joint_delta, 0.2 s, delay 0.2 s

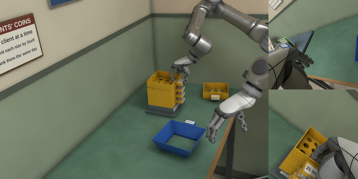R joints 113 80 -110 122 -111 82 -74, 535 -344 179, 1 -7 -100, 74 -67 5, 32, tips 14 25 134, 27 73 135, 8 74 136, -11 46 60. L joints 65 67 -45 135 63 -94 76, 580 215 240, 0 0 -100, -100 0 0, 104, tips 9 10 133, 25 -112 135, 6 -113 135, -11 -113 131. Torso joints 638. Base. Camera 1003 924 807, -16 -89 -44, -97 22 -10

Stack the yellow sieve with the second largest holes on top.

R493522503495508472482485t507542483i497479493m498478490r500500500 B500500500
